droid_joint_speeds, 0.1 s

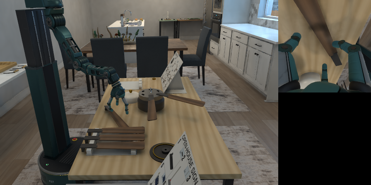R joints 15 31 61 2 -58 170, 571 -141 70, -13 -4 -99, -98 13 12, 110, tips 0 -79 153, 29 17 152, -67 39 152. Torso joints 732. Base. Camera 1196 -1359 723, -33 87 -37, 94 34 -3

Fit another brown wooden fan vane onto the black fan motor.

[0.03, -0.03, -0.17, -0.03, 0.20, 0.05, 0.25, 0.000, 0.000, 0.000, 0.000, 0.000, 0.000, 0.000, 0.000, 0.000, 0.000, 0.000, 0.000, 0.00]
